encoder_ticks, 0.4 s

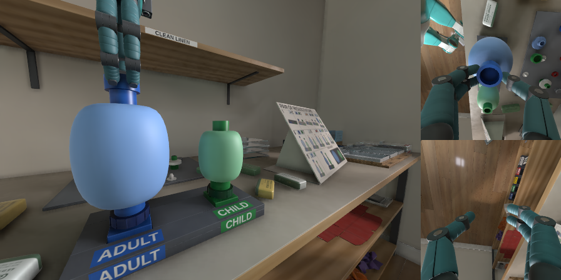R joints 113 101 -78 121 104 -85 -11, 431 -337 127, 0 0 -100, 55 84 0, 56, tips 0 -37 146, 12 36 147, -12 36 147. L joints 147 88 -85 129 -55 93 118, 353 202 248, -2 -1 -100, 71 70 -2, 33, tips 0 25 144, 12 -27 146, -12 -25 146. Torso joints 359. Base. Camera 181 24 183, 96 26 -11, 26 -97 0
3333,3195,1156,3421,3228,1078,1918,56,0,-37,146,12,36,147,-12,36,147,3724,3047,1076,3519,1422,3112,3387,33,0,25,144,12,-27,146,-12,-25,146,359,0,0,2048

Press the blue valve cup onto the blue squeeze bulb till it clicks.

3333,3196,1156,3421,3228,1078,1918,56,0,-37,146,12,36,147,-12,36,147,3728,3045,1082,3512,1429,3122,3388,19,0,-10,127,12,3,135,-12,3,135,359,0,0,2048
